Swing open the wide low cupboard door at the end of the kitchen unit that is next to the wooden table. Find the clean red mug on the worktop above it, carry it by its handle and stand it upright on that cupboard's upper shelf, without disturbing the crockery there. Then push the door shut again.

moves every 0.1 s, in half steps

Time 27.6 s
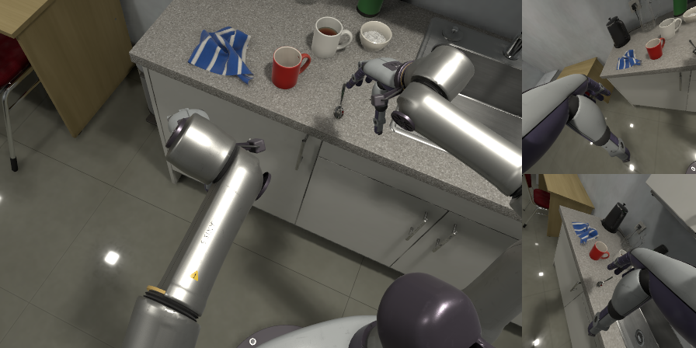C561 R563685398500600500470500596106t516488636i528615637m505616638r482616634 L480678359500600500529500404105t517512636i528385637m506384638r482384634

Li500501500r500501500
L503512510501500496500t500494501i499506501m500506500r501506500
L511530523501500488500t500489501i499511501m500512500r501512500
L518550537502502480500t500488501i499513500m500512500r501512500
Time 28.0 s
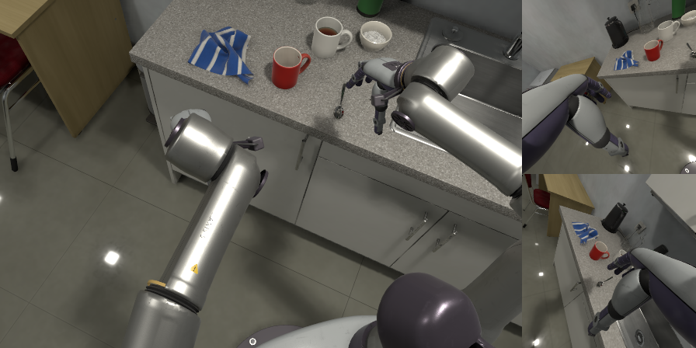C561 R563685398500600500470500596106t516488636i528615637m505616638r482616634 L482682362506600500529498404093t517503637i528394638m505393638r483393634

L524564549504502473500t500488500i499511500m500512500r501512500
L528574557506500470500t500489500i499510500m500512500r501512500
L530578558508498469500t500489500i499511500m500512500r501512500
L528578557508498469500t500489500i499511500m500512500r501512500
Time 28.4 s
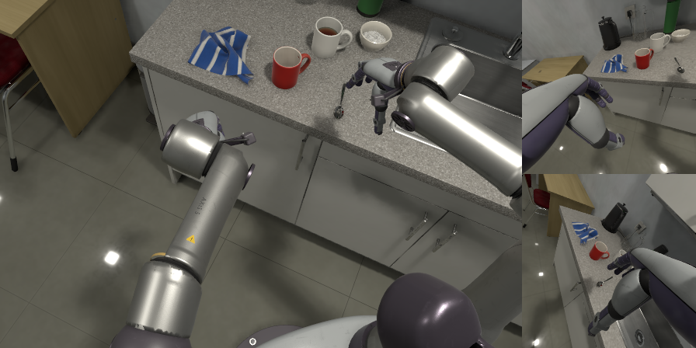C561 R563685398500600500470500596106t516488636i528615637m505616638r482616634 L489698374528596504528496404064t517489637i526409638m505408638r485408634

L530582558508498469500t500490500i499511500m500512500r501511500
L534582556508496469500t500491500i500505500m500505500r500505500
L535584554506494470500t500498500i500505500m500504500r500504500
L533582553508494471500t500497500
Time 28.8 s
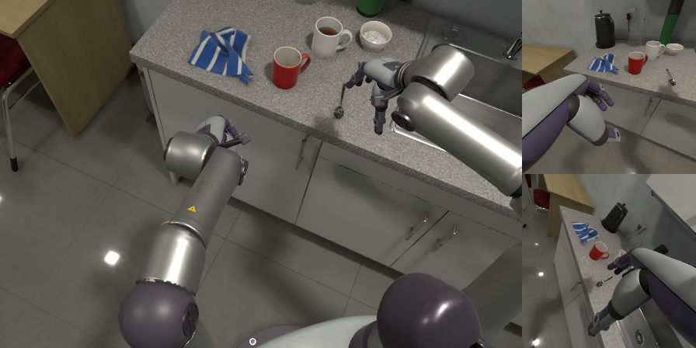C561 R563684398500600501470500596106t516488636i528615637m505616638r482616634 L497715386549587509529493405047t517481637i525417638m506417638r485417634

L536584553510492473500t500498499i500504499
L537584551510490473500t500490498i500506499m500504499
L539586549510488475500t500498500i500501500m500501500
L538582547511486478500t500502500i500498500m500499500
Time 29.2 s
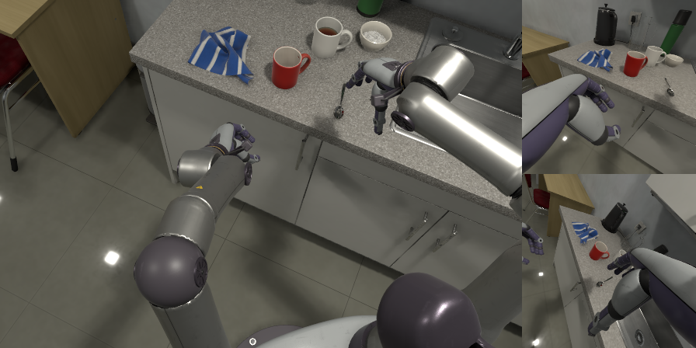C561 R563684398500600501470500596106t516488636i528615637m506616638r482616634 L506733397563575518535493407038t517476636i525421638m505420638r485418634

L542584544509484480500t500504501
L542586544509482480500i500498500m500499500
L546586542510480483500
L547588541510476485500
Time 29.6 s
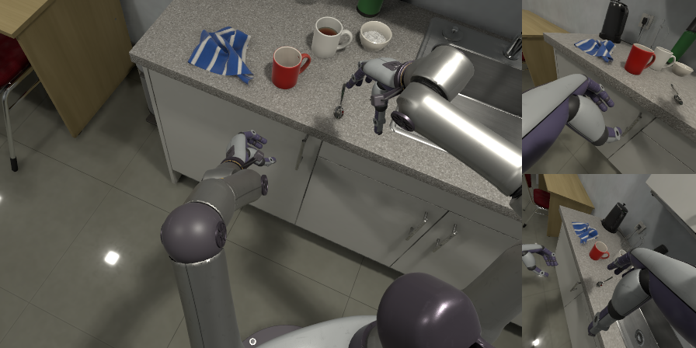C561 R563685398500600500470500596106t516488636i528615637m506616638r482616634 L516751407570564532547494412044t517479637i525419638m505418638r485418634

L547584538512476486500
L549586535513474489500
L551588531513472489500
L552584527514472490500
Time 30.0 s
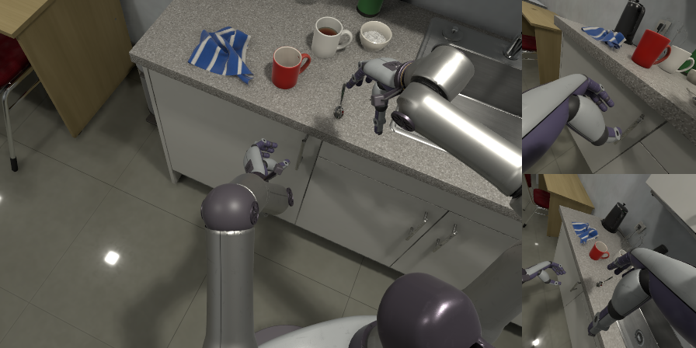C561 R563685398500600500470500596106t516488636i528615637m506616638r482616634 L526770415566554551563496422044t517479637i525419638m505418638r485418634

L550584523516474492500
L544574517516476492500
L532556510512480494500
L521534505508488496500
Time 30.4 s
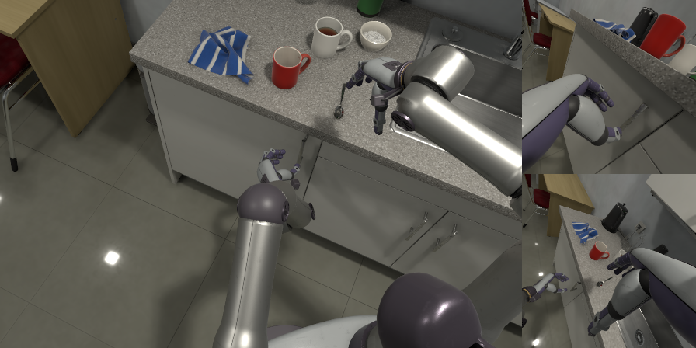C561 R563685398500600500470500596106t516488636i528615637m505616638r482616634 L534783419559545566574500433044t517479637i525419638m506418638r485418634

L509516501504494498500
hold
hold
L502502504503500500500t500499500r500501500
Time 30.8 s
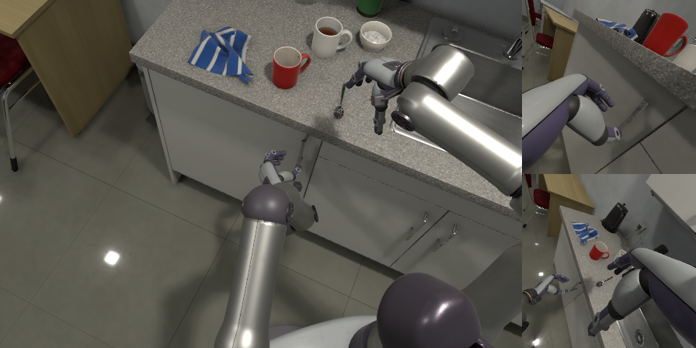C561 R563685398500600500470500596106t516488636i528615637m506616638r482616634 L535784419559544568575501434044t517479637i525419638m505418638r485418634

L511514513510498493500t500494500i500504500m500505500r500505500
L520528524518498486500r500505500
L530534534520498482500t500495500i500504500m500505500r500505500
L535532540518498486500t500496500i500504500m500505500r500505500
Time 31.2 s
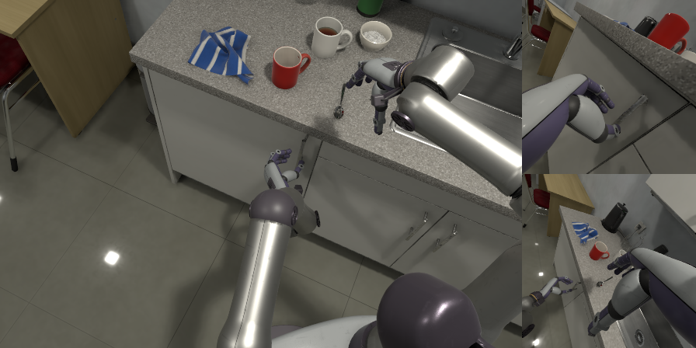C561 R563685398500600500470500596106t516488636i528615637m505616638r482616634 L540790425562529573576500436032t517473637i525423638m506424638r486424634

L536524543510498493500t500496500i500504500m500505500r500505500
L531516539t500496500i500504500m500505500r500505500
L520508524t500495500i500504500m500505500r500505500
L507502507t500496500i500504500m500505500r500505500
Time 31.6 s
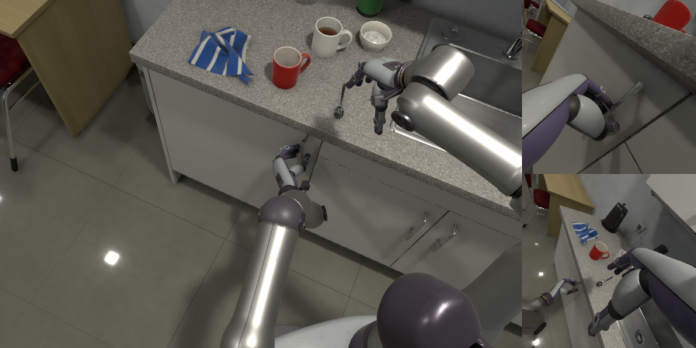C561 R563685398500600500470500596106t516488636i528615637m506616638r482616634 L545792432562526574577501436021t517467637i524428638m505431638r487430634

Lt500495500i500504500m500505500r500505500
L500500500500500500500t499495500i500504500m500505500r500505500
Lt499495500i500504500m500505500r500505500
Lt500495500i500504500m500505500r500505500
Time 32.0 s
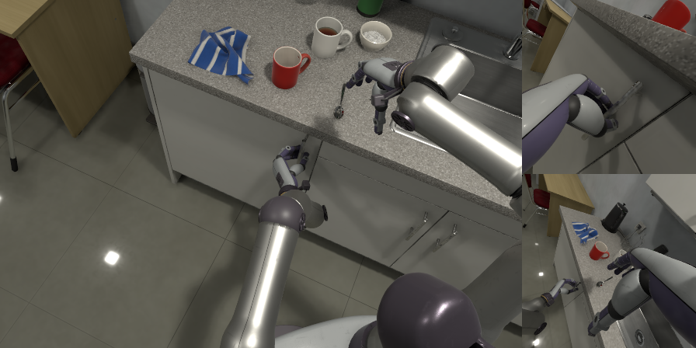C561 R563685398500600500470500596106t516488636i528615637m506616638r482616634 L546792432562526574577501436009t516461637i524433638m505437638r487437634

Lt500495500i500504500m500505500r500505500
Lt500495500i500504500m500505500r500505500
Lt500495500i500504500m500505500r500504500
Lt500500499i500504500
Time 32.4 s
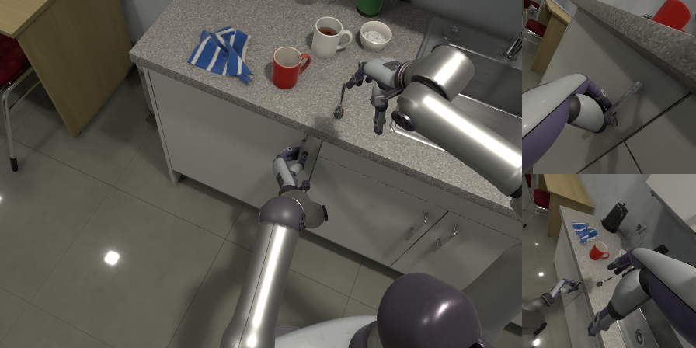C561 R563685398500600500470500596106t516488636i528615637m505616638r482616634 L546792432562526574577501436000t516458638i523438638m506443638r488442634

Lt500500499i500505500
Li500505500
Lt501493498i500502499m500502499r500504500
Lt502481493i499507496m500505497
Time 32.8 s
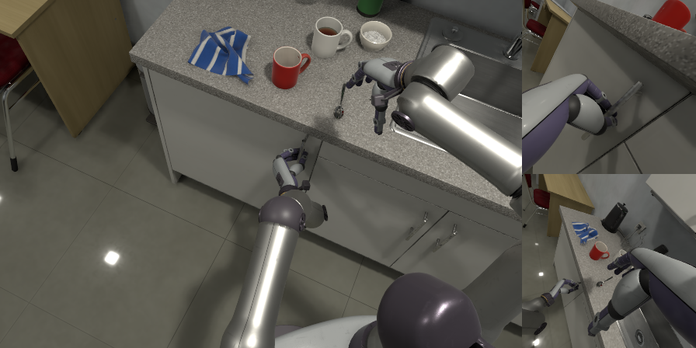C561 R563685398500600500470500596106t516488636i528615637m505616638r482616634 L546792432562526574577501436000t517457636i523443637m506445637r488444634

L500500497t503472488i499512494m500508496
L494500491t503471487i499513494m500507496r500506497
L486500482500504500500t504471486i499513493m500507496
L479500471500506500500r501507497
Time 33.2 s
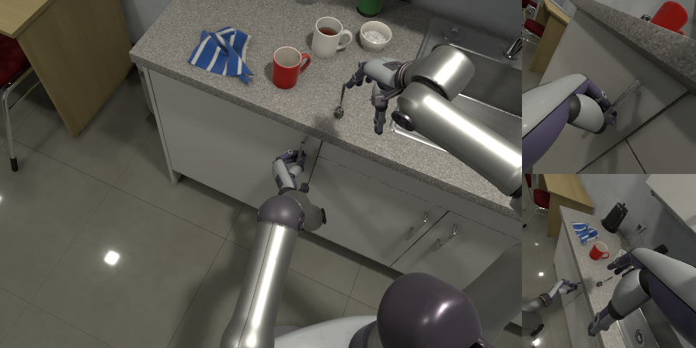C561 R563685398500600500470500596106t516488636i528615637m505616638r482616634 L545792429563526573575502434000t517453636i523444636m505447636r488444635

L472500460498506499500
L465500453498508499500
L461500448498508499500
L461500451498506499500i499513494
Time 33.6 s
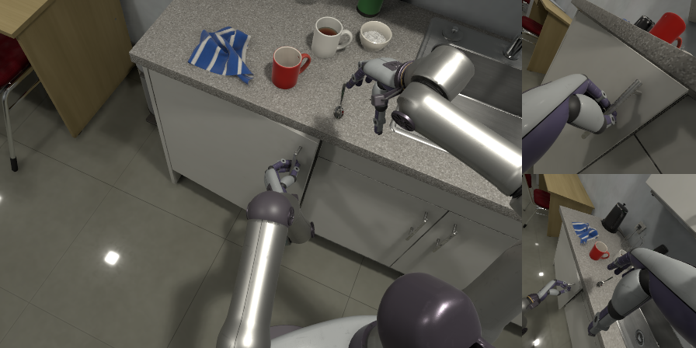C561 R563685398500600500470500595106t516488636i528615637m505616638r482616634 L539792420567526570572501431000t517453636i523444636m505448636r488444635

L466500459498506499500
L476500475
hold
hold
hold
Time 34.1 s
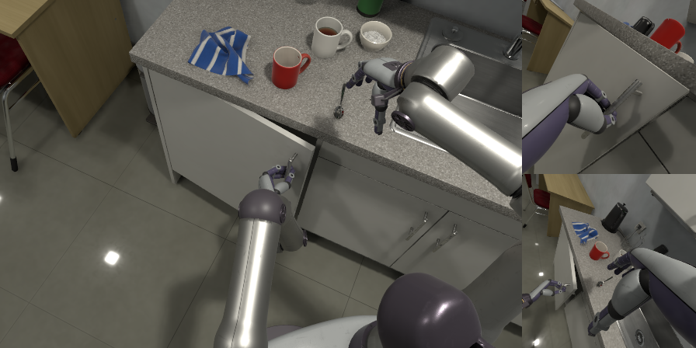C561 R563685398500600500470500596106t516488636i528615637m505616638r482616634 L536792415568526568570501429000t517453635i523444636m506448636r488444635

Rt500505501i499495501m500494500r500495500 L482500484498504499500t503475488i499512495m500505497r500505497
Rt500511501i499489501m500489500r501489500 L467500467498506499500t502487495i500505498m500499499r500499499
Rt500512501i499487500m500488500r501488500 L456500452498508499500t500501500i500497501m500493501r500495500
Rt500512500i499490500m500488500r501489500 L449500447500510500500t500506501i501494501m500491501
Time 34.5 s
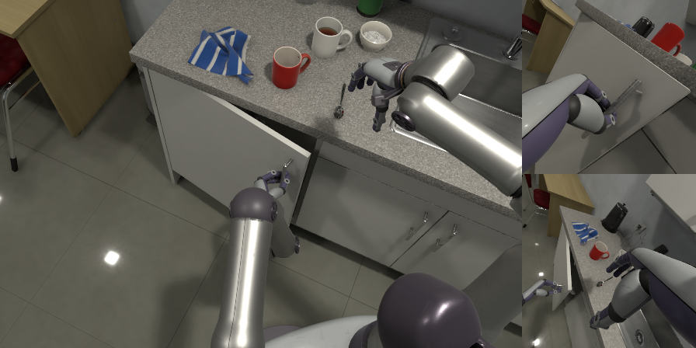C561 R563685398500600500470500596090t517498637i527604638m505606638r483606634 L531792409571527565568501426000t517454636i523443637m505445636r488442635

Rt500511500i499490500m500488500r501489500 L440502440500512500500t500506501r499494500
R499500502501498498500t500511500i499489500m500488500r501489500 L434502434498514499500t500504501i500497501m500497501r500497499
R493506503503492492500t500511500i499490500m500488500r501489500 L426500428500514497500t500502501
R489512505503486485500t500510500i499490500m500488500r501488500 L420500429501514498500r500500499
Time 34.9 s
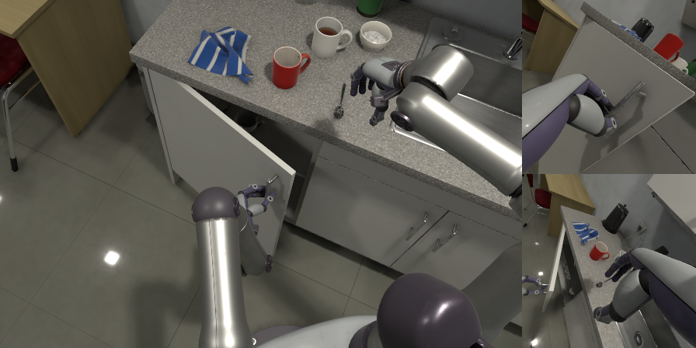C561 R563685398502600501468499595062t517512637i526591638m506590638r485592634 L517793395576527559561500421007t517461637i523438638m505438638r487437634

R484516508505480479500t500509500i499489500m500488500r501488500 L414502432500514500500
R483516510506476477500t500509500i499488500m500488500r501488500 L411500435500512500500t500498499
R481518509506474475500t500510500i499486500m500488500r501487500 L407498437500512500500t499496499
R483518510506476475500t500510500i499493500m500494500r501494500 L407500441500510500500
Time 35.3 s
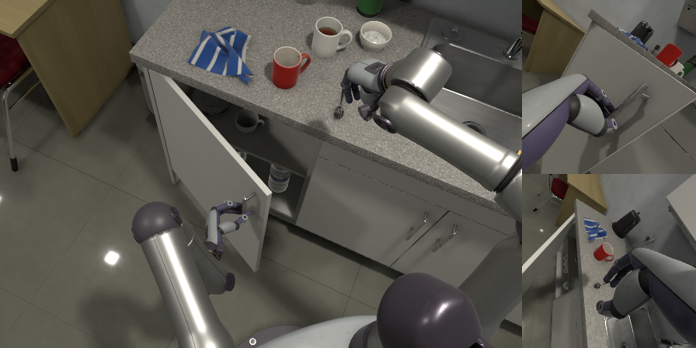C561 R560688400516599506455502589039t517522637i525578638m506576638r486578634 L501793383580527553555500416009t517463638i523438638m505438638r487437634

R480520511506474475500i500497500r500495500 L402500445500510500500t499495499
R483520510506474477500t501509498i499492498m500496499 L401500449500510500500t499494498
R483520510506474477500t500502500i500497500m500498500 L398498454500510500500t500493498
R483518510505476476500t500504499i500496499m500498499 L397498459500508500500
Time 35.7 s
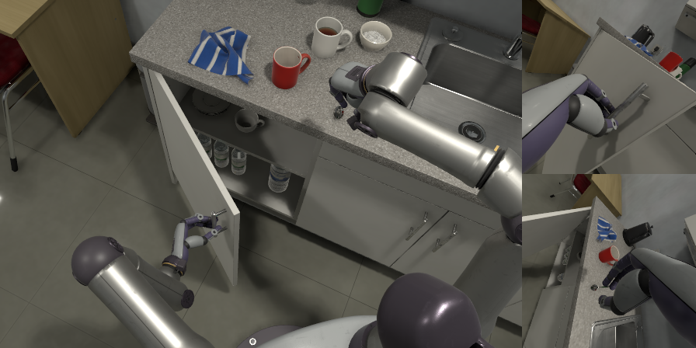C561 R557693403534593516438509578019t517533636i524568638m506570638r486571634 L478793370585527546548500412008t516463637i523438638m505438638r487437634

R483520510506476475500t501513497i499493498m500496499 L393500464502508501500t500492498
R483520510506474475500t500501500i500500499m500499500 L390500469502506501500t501491498
R483518510505474476500t499496501i500504501m500501501 L391500474499506502500
R482518512505474476500 L389500477499506502500t501490497
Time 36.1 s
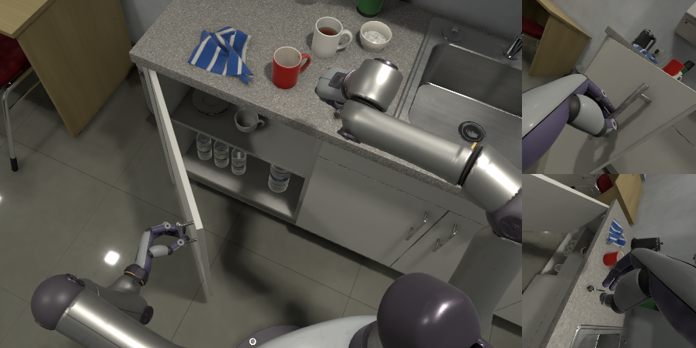C561 R553696406547584527427520565015t517536636i524567637m505568637r486571634 L456793363587527542543500410009t516464638i523438638m506438638r487437634

R483518510505474476500 L391500484499506502500t501488497
R483520510503474475500 L390498489499504502500t501489497
R485520511503476475500 L388498492499504502500
R485520511505476476500 L390500496499504502500
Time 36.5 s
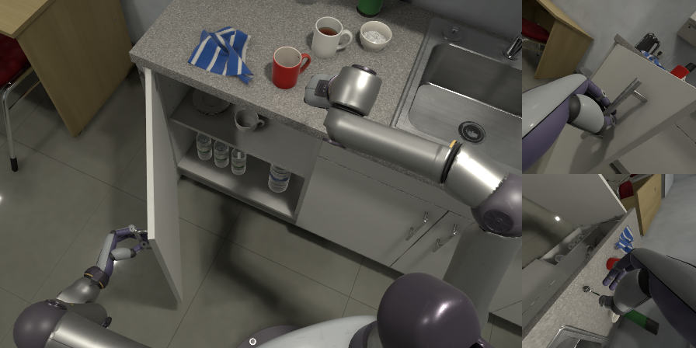C561 R550700409555574539420533551020t516533637i524569638m505569638r486571634 L432792360588528538539500408000t517454635i523438638m506438638r487437634

R483518510505474476500 L391500499499504502500t501498500
R483518510503474475500 L393500502t500501500
R485518511503474475500 L397500508502500501500t500502501
R486520510505474476500 L403500512t500503501
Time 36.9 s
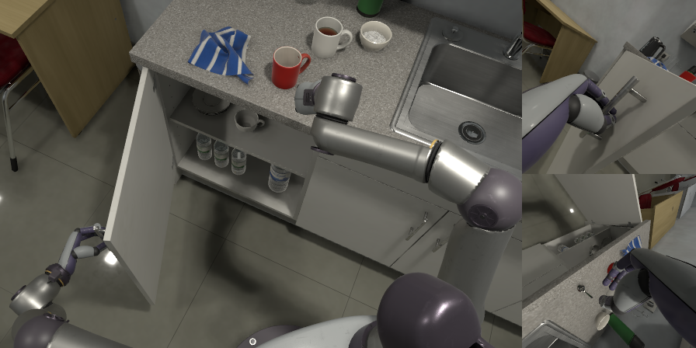C561 R547704412559561552419547536020t516533637i524569638m505569638r486571634 L409792361589529535537500407000t517453635i523438638m505438638r487437634

R486518510505474476500 L414502515503498502500t500505502
R485518511503474475500 L422502516502494504500t500505501
R485518511503476475500 L432502516500492503500
R486518512502476477500 L444500514499490502500
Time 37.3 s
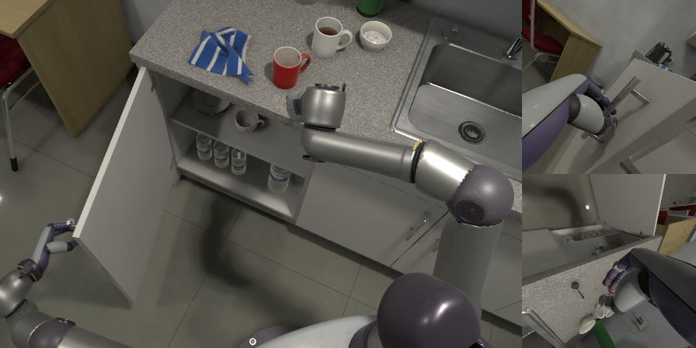C561 R544707415558549565424561522020t516533637i524569638m505569638r486571634 L392793365588531537539502408004t517459637i523438638m505438638r487437634

R487518511502474477500 L456500510497490500500
R487518511502474477500 L464498509497490500500
R489512509502480480500 L475498507498490499500
R491510509503486485500 L484498506498492499500
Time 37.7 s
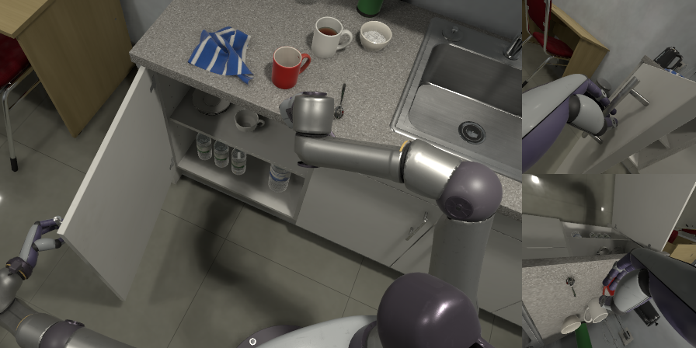C561 R541710417553538576433573510020t516533637i524569638m505569638r486571634 L384793367585531543545500411005t517459637i523438638m505438638r487437634

R495506504500492493500 L489498505498492499500
L493498503498494499500
L497498500
hold
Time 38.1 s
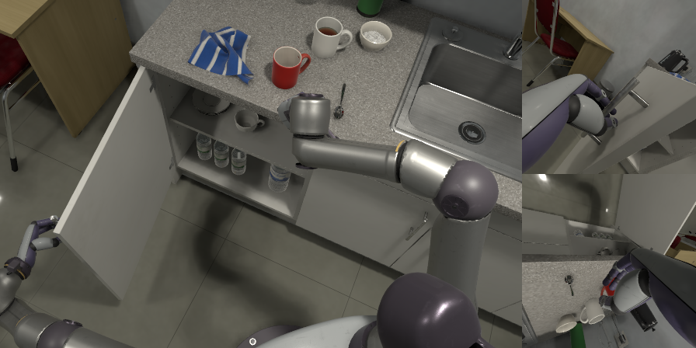C561 R540711418552536577435576508020t516533637i524569638m505569638r486571634 L383792368583531545548498412005t517459637i523438638m505438638r487437634

hold
R504502505503494492500
R505506511503490485500
R507510515503486478500
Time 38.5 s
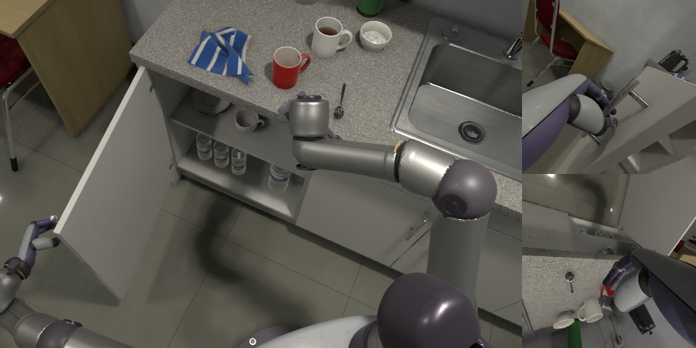C561 R540711420550532581440580506020t516533637i524569638m505569638r486571634 L383792368583531545548498412005t517459637i523438638m505438638r487437634

R509510519504482473500
R509512521504480471500
R509512521502480470500
R509510521502480470500
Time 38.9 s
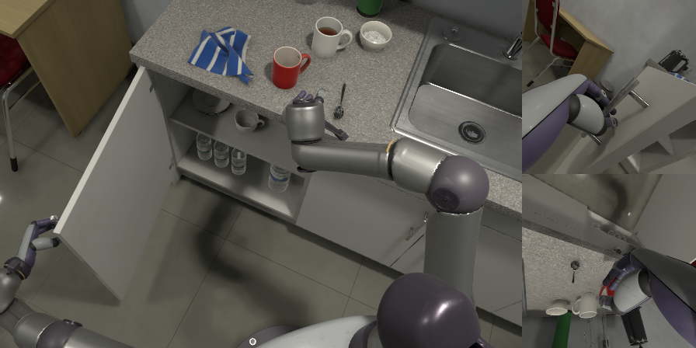C561 R542713424544521587457590501020t516533637i524569638m505569638r486571634 L383792368583531545548498412005t517459637i523438638m506438638r487437634

R509510521502480470500
R509512521502480470500
R509510521504480471500
R511510523504480471500
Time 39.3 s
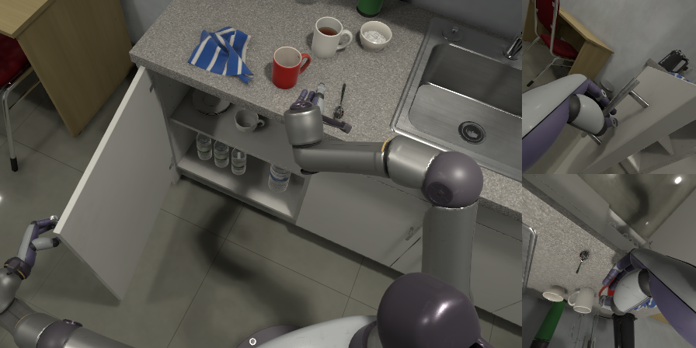C561 R544715429534510593478598497020t516533637i524569638m505569638r486571634 L383792368583531545548498412005t517459637i523438638m505438638r487437634

R511510523502480470500
R509508521502480470500
R509508521502480470500
R508508523502480470500
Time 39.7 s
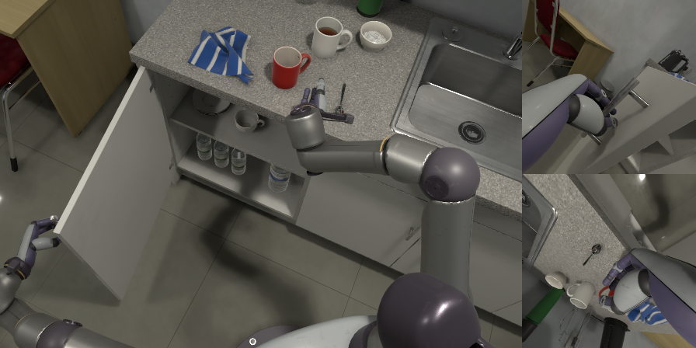C561 R546717435519502598505600497020t516533637i524569638m506569638r486571634 L383792368583531545548498412005t517459637i523438638m505438638r487437634

R508508523502480470500
R509508521502482470500
R509508521502482470500
R509508521502482470500
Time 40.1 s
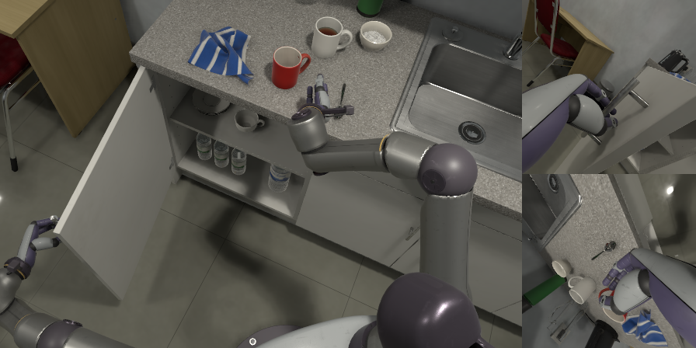C561 R547718439507498600526597500020t516533637i524569638m506569638r486571634 L383792368583531545548498412005t517459637i523438638m505438638r487437634

R509506521502480470500
R509506521501480471500
R509508521500482468500
R508508523502482470500
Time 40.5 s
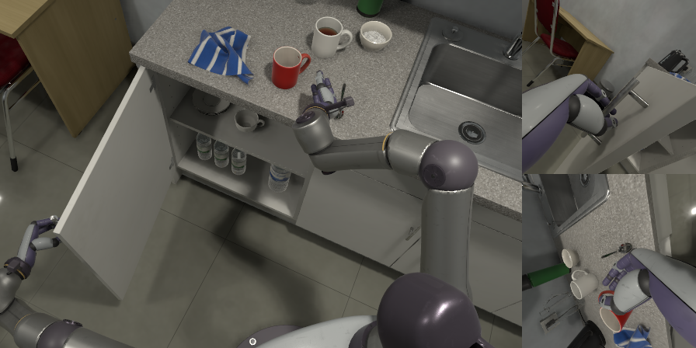C561 R548719444492498600547588506020t516533637i524569638m505569638r486571634 L383792368583531545548498412005t517459637i523438638m505438638r487437634

R508508523502480470500
R509506521502482470500
R508506520502482470500
R508506520502482470500
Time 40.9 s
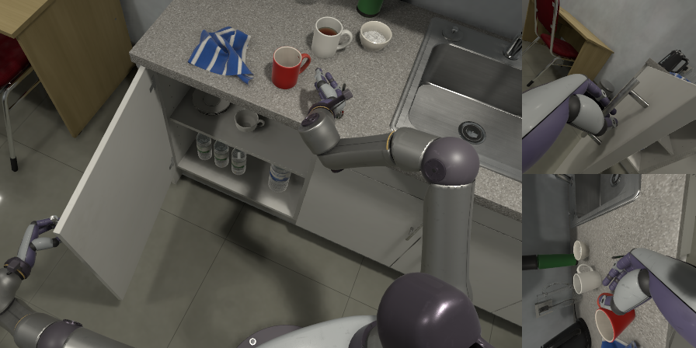C561 R549721449477500597565575515020t516533637i524569638m506569638r486571634 L383792368583531545548498412005t517459637i523438638m506438638r487437634

R508506520502482470500
R508506520502482470500
R508506520502482470500
R508506520503482468500
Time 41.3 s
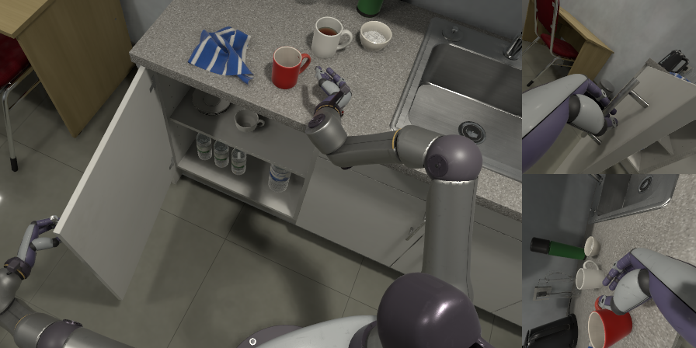C561 R551723453464507593579555527020t516533637i524569638m505569638r486571634 L383792368583531545548498412005t517459637i523438638m505438638r487437634

R509508519503482468500
R509508519503482468500
R506506519502482470500
R504506518504482471500
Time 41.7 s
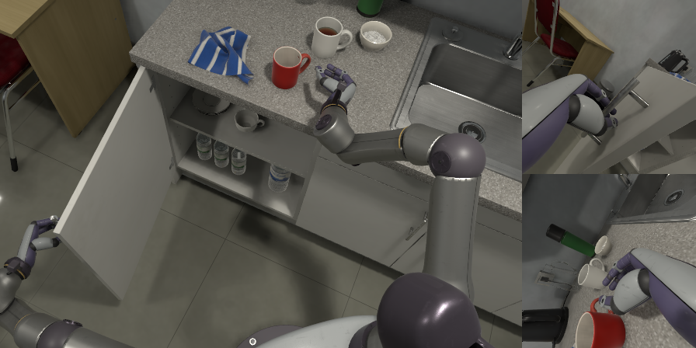C561 R552725457454515588586534539020t516533637i524569638m505569638r486571634 L383792368583531545548498412005t517459637i523438638m506438638r487437634

R506506519505482469500
R504506518503482468500
R504508518503482468500
R503508517504484471500
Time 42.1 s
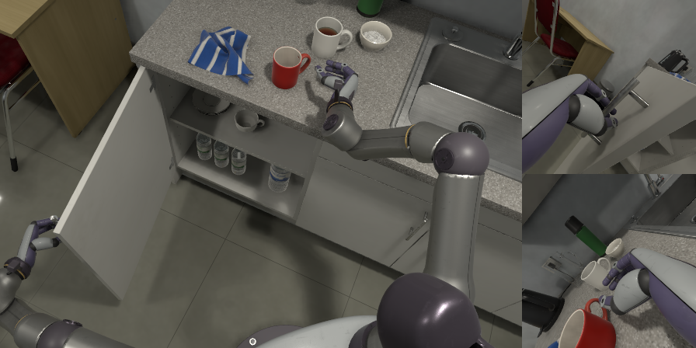C561 R552726461448524582586515550020t516533637i524569638m505569638r486571634 L383792368583531545548498412005t517459637i523438638m506438638r487437634

R501508516504484471500
R498508516505482469500
R497510518505482469500
R493512517505482469500
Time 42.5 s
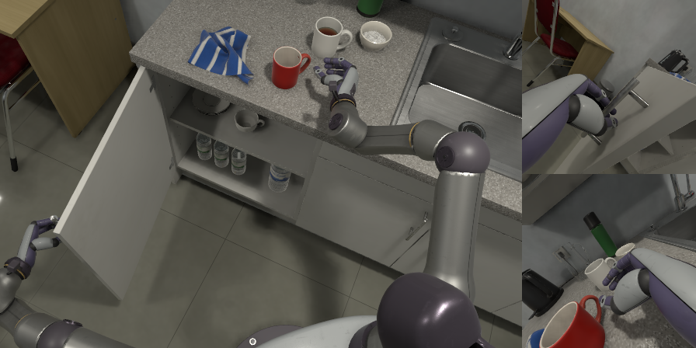C561 R552729464445534576579494560020t516533637i524569638m505569638r486571634 L383792368583531545548498412005t517459637i523438638m506438638r487437634

R488510516505484472500
R488508514505486476500
R489506509504490483500
R494504505503494490500
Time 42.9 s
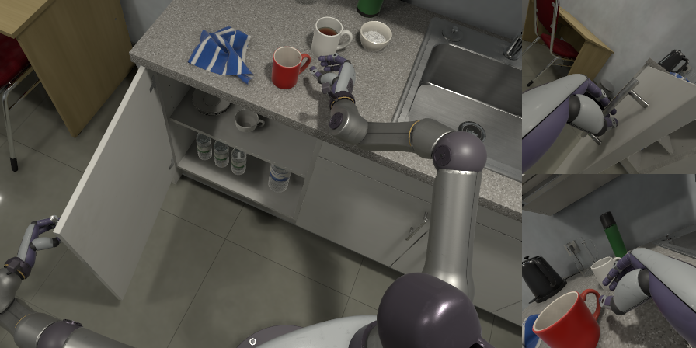C561 R549731467444542572570477568020t516533637i524569638m505569638r486571634 L383792368583531545548498412005t517459637i523438638m506438638r487437634

hold
R502500501500500500500
hold
R499500502
R486498510500506500500
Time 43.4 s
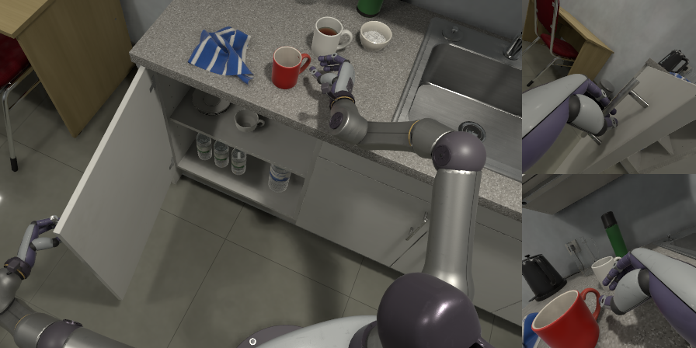C561 R549731467444542571569476568020t516533637i524569638m506569638r486571634 L383792368583531545548498412005t517459637i523438638m505438638r487437634

R473498520502512501500
R474500526500510503500
R486502527
R489502522
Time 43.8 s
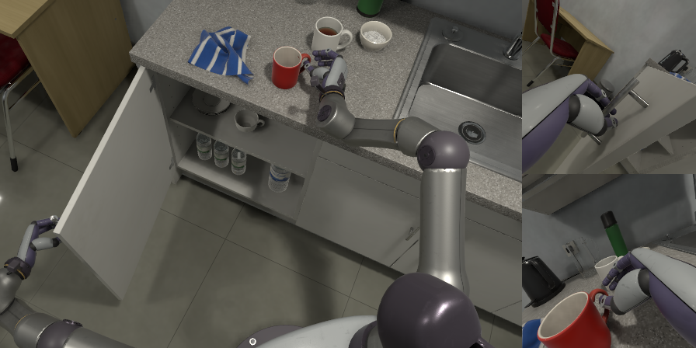C561 R545731473448542575574477564020t516533637i524569638m505569638r486571634 L383792368583531545548498412005t517459637i523438638m506438638r487437634

R491502516
R496500509
hold
hold
Rt500502500i500497500m500497500r500496500
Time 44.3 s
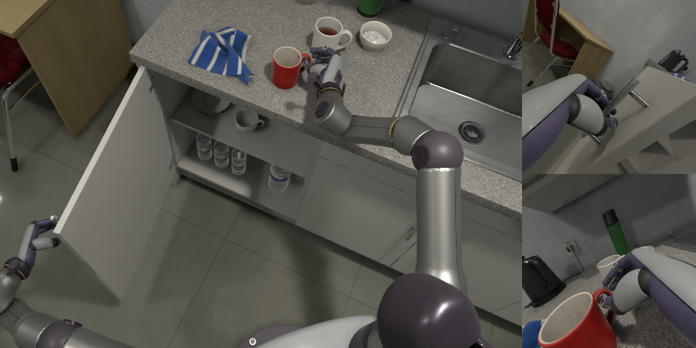C561 R544732475448542575574477564020t516533637i524569638m505569638r486571634 L383792368583531545548498412005t517459637i523438638m506438638r487437634

Rt500505500i500495500m500495500r501494500
Ri500495500m500495500r501494500
Rt500504500i500495500m500495500r501494500
Rt500499500i500495500m500495500r501494500
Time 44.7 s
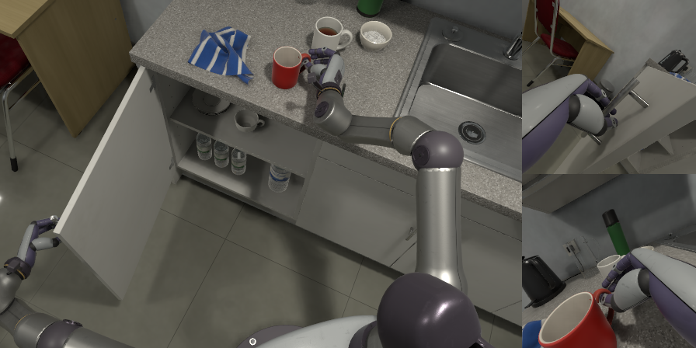C561 R544732475448542575574477564011t516537637i524564638m506564638r487565634 L383792368583531545548498412005t517459637i523438638m506438638r487437634

Ri499495500m500494500r501494500
Ri499495500m500494500r500495500
Rt500504499i500498499m500499499r500496500
Rt501510498i500496498m500498498
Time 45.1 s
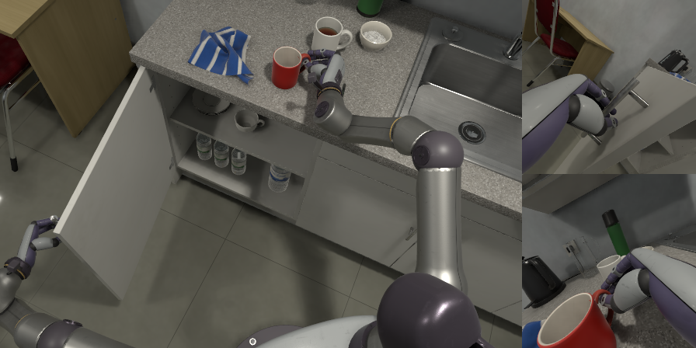C561 R544731475448542575574477564007t516535637i523558638m506559639r488557634 L383792368583531545548498412005t517459637i523438638m505438638r487437634

Rt502516495i500494497m500497497
Rt502516495i499492497m500495497
R500494500499500502500
R502488501497500505500t501515495i499491496m500494497r500499500
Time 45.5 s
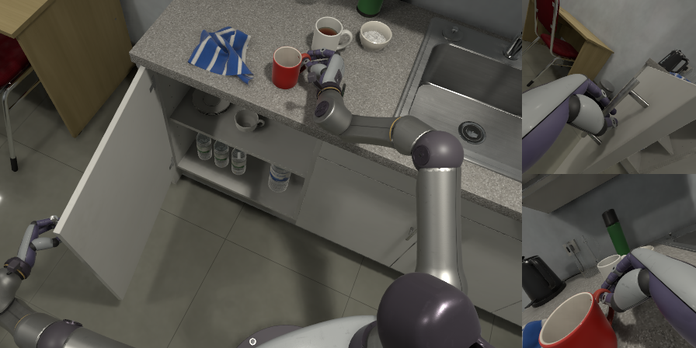C561 R544731475448542574574478564004t516539636i523558637m506560638r488556634 L383792368583531545548498412005t517459637i523438638m505438638r487437634

R503480500496500509500t502516495
R501476498495500514500t503519494i499490496m500493497
R501472498494500515500t504521493i499490496m500491497
R502472501494500513500t506523492i499490496m500490496
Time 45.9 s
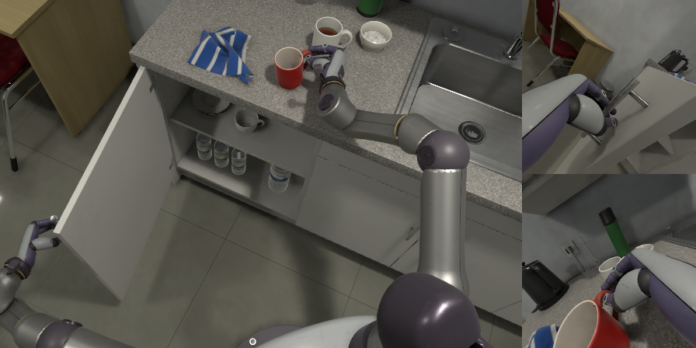C561 R544726475444540573575488565004t513538636i523556637m506561639r488556635 L383792368583531545548498412005t517459637i523438638m506438638r487437634

R502482501497500508500m500489495r500496498
Rt508523492
hold
R500498500499500502500
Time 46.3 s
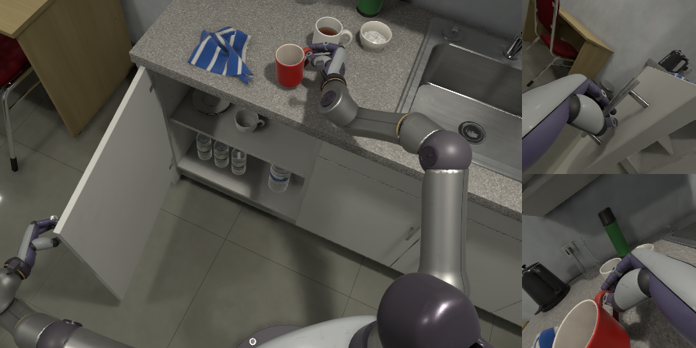C561 R544725475443539573576489565004t513538636i523556637m506561639r488554634 L383792368583531545548498412005t517459637i523438638m505438638r487437634

hold
R498498496t509523491
R488494482496498499500
R475488465491498496500
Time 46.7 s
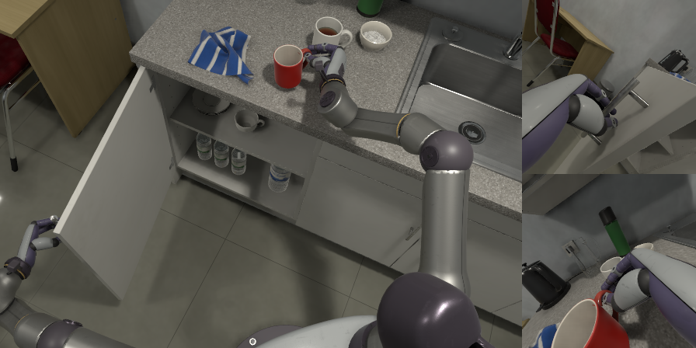C561 R542724472443541571575490565004t514539636i523557637m506561639r488554634 L383792368583531545548498412005t517459637i523438638m506438638r487437634

R463486452489498495500
R453490442491498496500
R443492432492498497500
R434494424494500498500
